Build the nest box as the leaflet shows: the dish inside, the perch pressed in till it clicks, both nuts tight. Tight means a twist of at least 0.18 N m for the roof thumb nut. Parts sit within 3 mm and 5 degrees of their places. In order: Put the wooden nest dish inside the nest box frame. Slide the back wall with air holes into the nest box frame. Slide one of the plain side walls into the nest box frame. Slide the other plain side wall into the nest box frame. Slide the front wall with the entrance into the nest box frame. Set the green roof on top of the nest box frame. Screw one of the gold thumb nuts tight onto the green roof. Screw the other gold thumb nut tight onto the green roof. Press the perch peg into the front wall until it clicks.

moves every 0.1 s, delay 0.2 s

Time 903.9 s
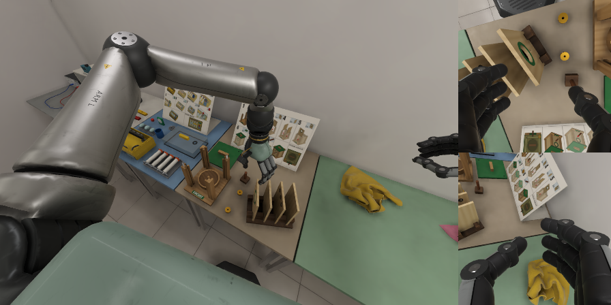C548 R636576317460558571567465566017t500482645i523516646m500516646r477516646e645551194 L531618331504598483428515567072t500550645i523462647m500461647r477464647e456526337 E520548

L538507479494470504500t500490500i500512500m500512500r500512500
L528519485496478503500t500489500i500511500m500512500r500505500
L515525492498487502500t500488500i500506500m500505500r500505500
L505523496t500488500i500504500m500505500r500504500
L500515499500499500500t500488500m500503500
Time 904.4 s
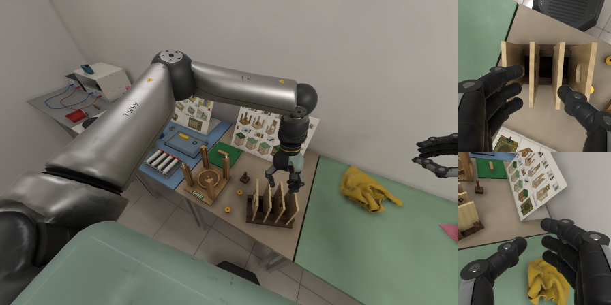C548 R636576317460558571567465566017t500482645i523516646m500516646r477516646e644551194 L553623319507597477402511516040t500536645i523479647m500478647r477480647e475534335 E520548

L498506499t500494500m500501500r500501500
L498500499500500499500t500494498i500504499m500505499r500504499
Lt500498500i500501500m500501500r500501500
Lt500495500
Lt500495499i500502499m500502499r500502499
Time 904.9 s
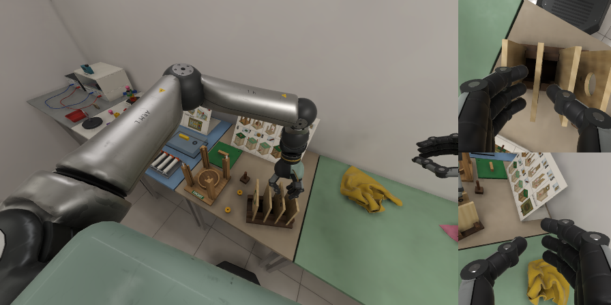C548 R636576317460558571567465566017t500482645i523516646m500516646r477516646e645551194 L555630318508597476401510511022t500523645i523484647m500483647r477483647e477539335 E520548

Lt500487496i500506498m500506498r500506498
L498502499t500499500i500499500m500499500r500499500
L498506499
L498510499501500500500t500504502
L498513499e503506500
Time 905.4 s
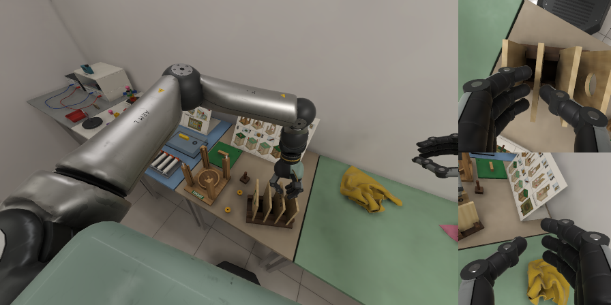C548 R636576317460558571567465566017t500482645i523516646m500516646r477516646e645551194 L555630318508597476401511511009t500514643i523487646m500487645r477487645e477540335 E520548

L499514499e503504500
L499512499e503505500
L499508499
hold
hold
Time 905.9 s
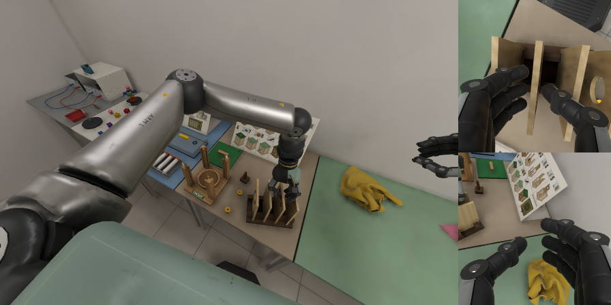C548 R636576317460558571567465566017t500482645i523516646m500516646r477516646e645551194 L555637318508597477401511511017t500518645i523484647m500484646r477484646e478542335 E520548

Lt500498500i500502500m500501500r500501500
Lt500495500i500505500m500504500r500504500
hold
Lt500495500i500505500m500504500r500504500
Lt500495500i500505500m500504500r500504500
Lt500495500i500505500m500504500r500504500
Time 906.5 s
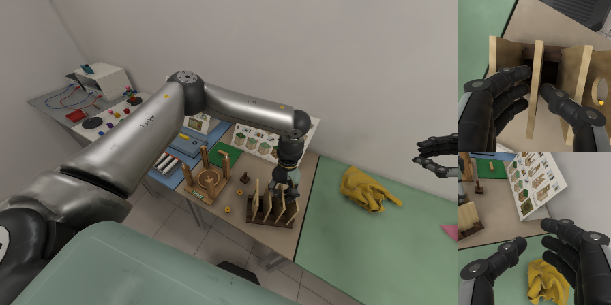C548 R636576317460558571567465566017t500482645i523516646m500516646r477516646e645551194 L555638318508597477401511511011t500515645i523487647m500486646r477487646e478543335 E520548

Lt500501500i500501500m500504500r500505500
Lt500498499i500502499m500500499r500501500
Lt500489495i500506497m500504498r500504498
Lt500480490i500510495m500507496r500507496
Lt500475486i500513494m500511495r500512494
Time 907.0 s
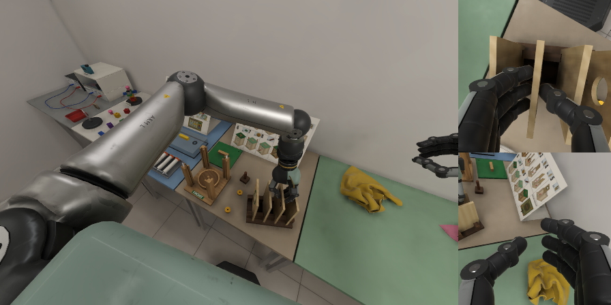C548 R636576317460558571567465566017t500482645i523516646m500516646r477516646e645551194 L555638318508597477401511511006t500514646i523490647m500490647r477490647e478543335 E520548

Lt500477487i500513494
hold
Lt500478488m500511496
hold
L498498499
L499491500
L499482500
L499472499
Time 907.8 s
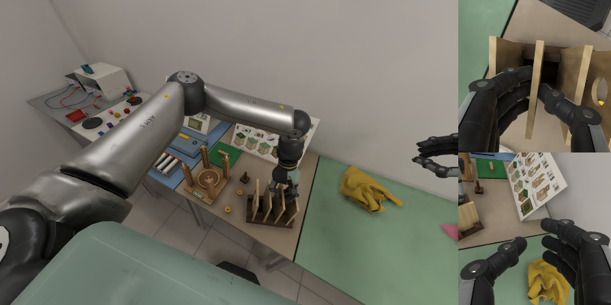C548 R636576317460558571567465566017t500482645i523516646m500516646r477516646e645551194 L555638318508597477401511511002t500510644i523491646m500490646r477490646e478543335 E520548

L499464499
L499456499e500471495
L498451499e499461492
L498448499e499460490
L497449500499502501500e499459486
